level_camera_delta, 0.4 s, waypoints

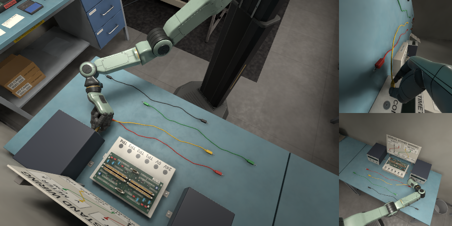R -309 767 288, -39 56 -73, 88 0 -47, 6, tips 21 39 148, 21 75 149, 9 54 76, -14 51 68. Base. Camera 816, 4 90 44, 100 -4 0

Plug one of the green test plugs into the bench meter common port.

R506492511500501500503t499498501i500502501m500498513r500497511 B500500500
